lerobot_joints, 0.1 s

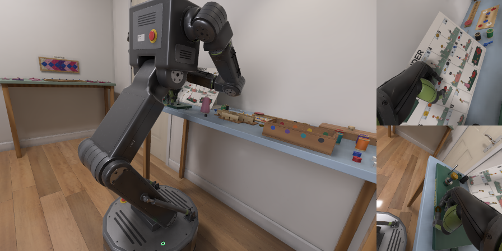R joints 51 3 -96 113 28 -69 44, 221 172 812, -4 1 -100, 36 93 0, 7, tips 18 31 107, 18 61 108, 7 43 67, -9 40 60, -21 40 54. L joints 56 63 -44 108 81 -71 -2, 484 263 995, 1 0 -100, -77 64 0, 13, tips 15 -27 124, 15 -67 125, 6 -44 74, -10 -41 66, -21 -40 60. Torso joints 422. Base. Camera -481 -636 1005, 71 64 -28, 69 -72 9
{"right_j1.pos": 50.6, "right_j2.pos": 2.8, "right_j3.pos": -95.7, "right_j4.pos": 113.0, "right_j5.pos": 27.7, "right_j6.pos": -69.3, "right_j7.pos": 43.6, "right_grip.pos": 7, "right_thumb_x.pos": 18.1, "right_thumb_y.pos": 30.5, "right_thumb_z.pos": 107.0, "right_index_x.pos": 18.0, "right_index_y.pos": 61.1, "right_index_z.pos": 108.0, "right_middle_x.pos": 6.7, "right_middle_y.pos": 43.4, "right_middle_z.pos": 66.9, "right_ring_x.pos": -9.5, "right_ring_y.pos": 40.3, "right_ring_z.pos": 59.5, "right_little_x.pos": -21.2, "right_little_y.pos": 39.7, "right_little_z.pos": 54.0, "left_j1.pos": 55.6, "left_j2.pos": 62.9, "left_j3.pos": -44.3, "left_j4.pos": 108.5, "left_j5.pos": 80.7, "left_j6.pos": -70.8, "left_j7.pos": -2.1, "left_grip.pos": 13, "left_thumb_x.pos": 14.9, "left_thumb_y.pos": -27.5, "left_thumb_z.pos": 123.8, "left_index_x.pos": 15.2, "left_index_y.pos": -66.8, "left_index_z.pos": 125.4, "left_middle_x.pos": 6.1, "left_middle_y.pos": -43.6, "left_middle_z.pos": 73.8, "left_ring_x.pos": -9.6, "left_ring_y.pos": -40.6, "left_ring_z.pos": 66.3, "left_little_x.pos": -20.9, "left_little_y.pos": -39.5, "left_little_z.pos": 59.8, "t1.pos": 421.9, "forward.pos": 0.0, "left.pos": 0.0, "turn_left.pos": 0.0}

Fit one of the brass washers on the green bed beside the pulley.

{"right_j1.pos": 50.8, "right_j2.pos": 2.7, "right_j3.pos": -95.4, "right_j4.pos": 113.4, "right_j5.pos": 28.0, "right_j6.pos": -69.9, "right_j7.pos": 43.7, "right_grip.pos": 0, "right_thumb_x.pos": 17.6, "right_thumb_y.pos": 33.7, "right_thumb_z.pos": 105.5, "right_index_x.pos": 18.6, "right_index_y.pos": 56.5, "right_index_z.pos": 106.2, "right_middle_x.pos": 6.7, "right_middle_y.pos": 43.4, "right_middle_z.pos": 66.8, "right_ring_x.pos": -9.6, "right_ring_y.pos": 40.4, "right_ring_z.pos": 59.3, "right_little_x.pos": -20.8, "right_little_y.pos": 39.6, "right_little_z.pos": 54.0, "left_j1.pos": 55.6, "left_j2.pos": 62.9, "left_j3.pos": -44.3, "left_j4.pos": 108.5, "left_j5.pos": 80.7, "left_j6.pos": -70.8, "left_j7.pos": -2.0, "left_grip.pos": 13, "left_thumb_x.pos": 14.9, "left_thumb_y.pos": -27.5, "left_thumb_z.pos": 123.8, "left_index_x.pos": 15.3, "left_index_y.pos": -66.7, "left_index_z.pos": 125.4, "left_middle_x.pos": 6.0, "left_middle_y.pos": -43.9, "left_middle_z.pos": 73.9, "left_ring_x.pos": -9.6, "left_ring_y.pos": -40.7, "left_ring_z.pos": 65.9, "left_little_x.pos": -21.3, "left_little_y.pos": -39.3, "left_little_z.pos": 59.2, "t1.pos": 421.8, "forward.pos": 0.0, "left.pos": 0.1, "turn_left.pos": 0.0}
